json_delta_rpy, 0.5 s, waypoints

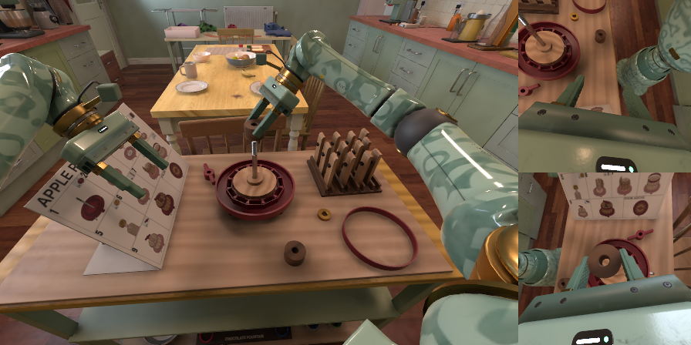R 599 -315 279, 15 63 -76, 97 -25 -1, 52. L 548 -44 281, -46 -45 -76, -70 71 0, 71. Base. Head -34 41. Camera 180 -47 560, 62 -42 -66, -56 -83 0

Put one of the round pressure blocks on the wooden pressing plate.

{"right": {"position": {"x": 6.6, "y": -1.8, "z": -6.7}, "rotation": {"roll": -0.3, "pitch": -0.4, "yaw": -1.2}, "grip": 0.39}, "left": {"position": {"x": -0.3, "y": -0.1, "z": 0.2}}, "base": {"forward": -0.1, "left": -0.1, "turn_left": 0.0}}
